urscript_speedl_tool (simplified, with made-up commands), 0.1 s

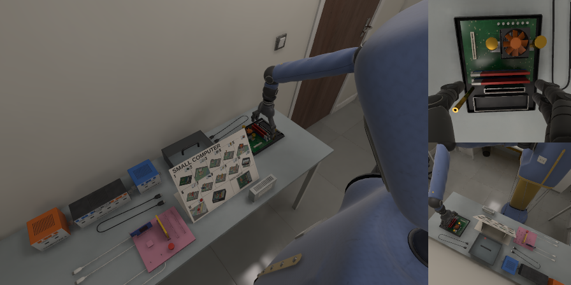R 274 991 1027, -1 100 1, -51 -1 86, 143, tips 0 -83 176, 15 82 178, -15 82 178. Base. Camera 1065, -2 74 67, 100 3 0

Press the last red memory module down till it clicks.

speedl(in_tool([0.001, 0.010, 0.001, 0.00, 0.00, 0.00]), a=5)
rq_move(53)
set_thumb([0.000, 0.040, 0.000])
set_index([0.000, -0.030, 0.000])
set_middle([0.000, -0.040, 0.000])
set_base([0.000, 0.000, 0.00])
